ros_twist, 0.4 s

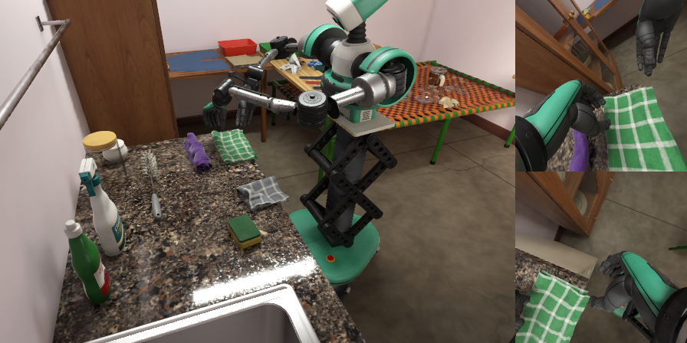R 424 -214 166, 39 62 -68, 0 -74 -67, 56, tips 14 11 124, 21 82 125, 4 83 125, -12 83 122, -28 85 109. L 541 -124 208, -1 -2 -100, -22 98 -1, 30, tips 15 -24 124, 21 -69 125, 4 -69 125, -13 -70 122, -28 -72 109. Base. Camera 803 1080 826, -27 -77 -57, -94 34 -1

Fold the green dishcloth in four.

right_twist: {linear: {x: -0.002, y: 0.001, z: -0.004}, angular: {x: 0.01, y: -0.07, z: -0.07}}
right_gripper: {position: 0.056}
right_thumb: {thumb_x: 0.000, thumb_y: 0.000, thumb_z: 0.000}
right_index: {index_x: 0.000, index_y: 0.000, index_z: 0.000}
right_middle: {middle_x: 0.000, middle_y: 0.000, middle_z: 0.000}
right_ring: {ring_x: 0.000, ring_y: 0.000, ring_z: 0.000}
right_little: {little_x: 0.000, little_y: 0.000, little_z: 0.000}
left_twist: {linear: {x: 0.007, y: -0.045, z: -0.057}, angular: {x: 0.00, y: -0.01, z: -0.49}}
left_gripper: {position: 0.030}
left_thumb: {thumb_x: 0.000, thumb_y: 0.000, thumb_z: 0.000}
left_index: {index_x: 0.000, index_y: 0.000, index_z: 0.000}
left_middle: {middle_x: 0.000, middle_y: 0.000, middle_z: 0.000}
left_ring: {ring_x: 0.000, ring_y: 0.000, ring_z: 0.000}
left_little: {little_x: 0.000, little_y: 0.000, little_z: 0.000}
cmd_vel: {linear: {x: 0.000, y: 0.000}, angular: {z: 0.000}}
